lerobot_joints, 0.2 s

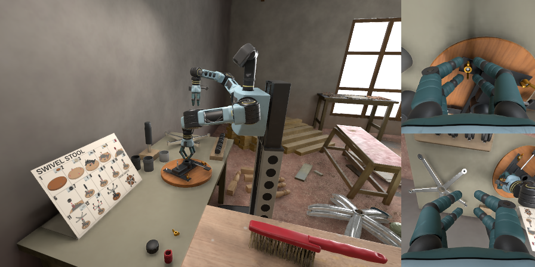R joints 147 70 -124 119 -64 99 136, 375 -290 390, 0 0 -100, 0 100 0, 20, tips 19 -18 131, 19 18 131, -19 18 131, -19 -18 131. L joints 80 -2 -112 77 -95 68 -112, 407 -73 62, 0 0 -100, -97 23 0, 16, tips 18 16 131, 19 -16 131, -19 -16 131, -19 16 131. Torso joints 651. Base. Camera 227 1143 670, 7 -94 -34, -100 -8 2
{"right_j1.pos": 147.2, "right_j2.pos": 69.6, "right_j3.pos": -123.8, "right_j4.pos": 119.2, "right_j5.pos": -64.3, "right_j6.pos": 99.5, "right_j7.pos": 136.0, "right_grip.pos": 18, "right_thumb_x.pos": 18.6, "right_thumb_y.pos": -17.9, "right_thumb_z.pos": 131.1, "right_index_x.pos": 18.6, "right_index_y.pos": 18.2, "right_index_z.pos": 131.3, "right_middle_x.pos": -18.6, "right_middle_y.pos": 18.2, "right_middle_z.pos": 131.3, "right_ring_x.pos": -18.6, "right_ring_y.pos": -18.2, "right_ring_z.pos": 131.3, "left_j1.pos": 80.4, "left_j2.pos": -2.1, "left_j3.pos": -111.5, "left_j4.pos": 76.7, "left_j5.pos": -95.1, "left_j6.pos": 67.5, "left_j7.pos": -111.9, "left_grip.pos": 14, "left_thumb_x.pos": 18.3, "left_thumb_y.pos": 15.9, "left_thumb_z.pos": 131.2, "left_index_x.pos": 18.6, "left_index_y.pos": -16.0, "left_index_z.pos": 130.9, "left_middle_x.pos": -18.6, "left_middle_y.pos": -16.4, "left_middle_z.pos": 130.9, "left_ring_x.pos": -18.6, "left_ring_y.pos": 16.1, "left_ring_z.pos": 131.2, "t1.pos": 650.7, "forward.pos": 0.0, "left.pos": 0.0, "turn_left.pos": 0.0}

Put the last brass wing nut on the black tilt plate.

{"right_j1.pos": 147.2, "right_j2.pos": 69.6, "right_j3.pos": -123.8, "right_j4.pos": 119.2, "right_j5.pos": -64.3, "right_j6.pos": 99.5, "right_j7.pos": 136.0, "right_grip.pos": 18, "right_thumb_x.pos": 18.6, "right_thumb_y.pos": -18.1, "right_thumb_z.pos": 131.2, "right_index_x.pos": 18.6, "right_index_y.pos": 17.6, "right_index_z.pos": 130.7, "right_middle_x.pos": -18.6, "right_middle_y.pos": 17.6, "right_middle_z.pos": 130.7, "right_ring_x.pos": -18.6, "right_ring_y.pos": -17.6, "right_ring_z.pos": 130.7, "left_j1.pos": 82.0, "left_j2.pos": -0.9, "left_j3.pos": -110.6, "left_j4.pos": 79.1, "left_j5.pos": -94.4, "left_j6.pos": 68.5, "left_j7.pos": -111.0, "left_grip.pos": 14, "left_thumb_x.pos": 18.3, "left_thumb_y.pos": 15.7, "left_thumb_z.pos": 131.3, "left_index_x.pos": 18.6, "left_index_y.pos": -16.7, "left_index_z.pos": 130.6, "left_middle_x.pos": -18.6, "left_middle_y.pos": -16.6, "left_middle_z.pos": 130.7, "left_ring_x.pos": -18.6, "left_ring_y.pos": 17.0, "left_ring_z.pos": 130.9, "t1.pos": 650.8, "forward.pos": 0.0, "left.pos": 0.0, "turn_left.pos": 0.0}
